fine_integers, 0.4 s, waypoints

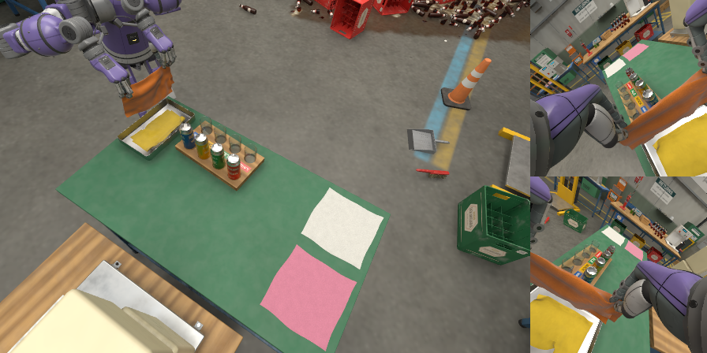R 553 -171 305, 0 0 -100, 93 37 0, 0, tips 11 42 122, 24 48 125, 5 63 125, -12 48 122. L 483 8 305, 2 1 -100, -93 -36 -2, 0, tips 17 -31 123, 21 -44 123, 3 -45 124, -12 -47 122. Base. Camera 1466 -241 1035, -41 34 -85, 56 83 6
55272,-17137,30525,17668,25952,59,0,1141,4235,12242,2380,4828,12510,454,6322,12468,-1190,4809,12163,48291,771,30498,-25754,17603,-145,0,1671,-3085,12333,2146,-4417,12338,343,-4476,12436,-1211,-4725,12197,0,0,0

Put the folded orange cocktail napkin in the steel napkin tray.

48183,-21820,22893,17946,25818,-21,0,1723,5753,11650,1933,3515,11906,458,5828,12274,-1223,5005,12149,41576,-3726,22812,-25561,17967,-102,0,1663,-4905,11718,1934,-3541,11889,433,-4076,12218,-1210,-4769,12193,0,15,-1
